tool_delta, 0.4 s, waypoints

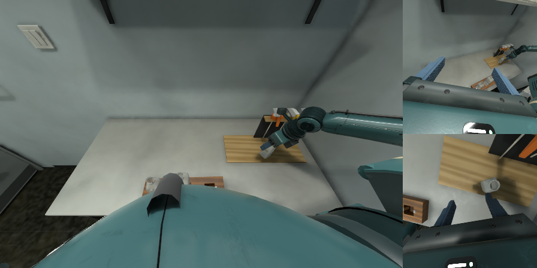R 301 477 347, -13 96 26, 89 -1 45, 69. L -452 36 153, 49 42 76, 83 1 -55, 110. Base. Head -11 50. Camera 656, 0 76 65, 100 0 0

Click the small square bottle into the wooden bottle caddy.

R493568514502500493497 L500500500 B500500500
